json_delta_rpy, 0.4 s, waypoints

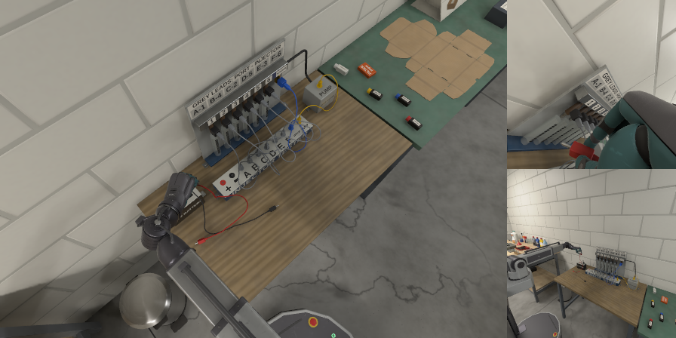R 786 45 1068, 22 -46 -86, 77 -46 44, 0, tips 16 35 121, 16 59 122, 7 33 70, -8 29 64, -17 31 57. Base. Camera 362 40 1949, 38 -20 -90, -50 -87 -2

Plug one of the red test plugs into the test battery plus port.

{"arm": {"position": {"x": 15.5, "y": 52.4, "z": -36.1}, "rotation": {"roll": -16.5, "pitch": 16.1, "yaw": 15.8}, "grip": 0.01, "thumb": {"thumb_x": 2.5, "thumb_y": 14.7, "thumb_z": -5.2}, "index": {"index_x": 2.6, "index_y": -14.5, "index_z": -4.7}, "middle": {"middle_x": 0.0, "middle_y": 0.0, "middle_z": 0.5}, "ring": {"ring_x": -0.2, "ring_y": -0.2, "ring_z": -1.1}, "little": {"little_x": 0.5, "little_y": 0.0, "little_z": 0.7}}, "base": {"forward": 0.1, "left": 0.0, "turn_left": 0.0}}
